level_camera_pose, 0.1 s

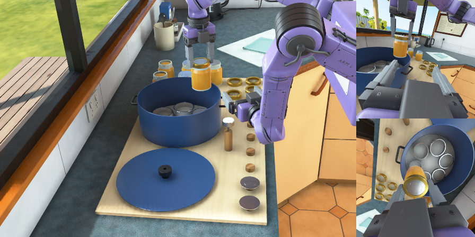R 36 576 1324, 0 100 0, -93 0 -36, 61. L 153 631 1178, -25 0 97, 97 0 25, 94. Base. Camera 817, -3 51 86, 100 6 0
R509644581500600500407500464061 L538658544475500597597500525094 B500500500

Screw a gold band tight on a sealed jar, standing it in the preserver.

R509651581500600500407500464051
